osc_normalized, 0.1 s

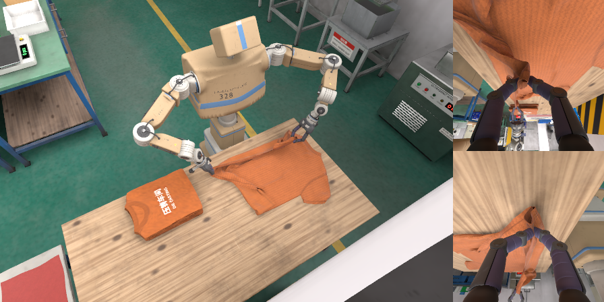R 309 -255 867, 2 39 -92, -100 4 0, 0, tips 0 2 142, 0 11 150. L 385 230 936, 2 -49 -87, 100 4 0, 0, tips 0 4 147, 0 -11 147. Base. Camera 996 -543 2178, -49 26 -83, 46 89 1

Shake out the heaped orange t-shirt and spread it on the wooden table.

[0.018, 0.002, -0.016, -0.012, 0.002, -0.001, 1.00, 0.000, 0.000, 0.000, 0.000, 0.000, 0.000, 0.047, 0.000, -0.047, 0.029, 0.014, 0.022, 1.00, 0.000, 0.000, 0.000, 0.000, 0.000, 0.000, 0.000, 0.000, 0.000]
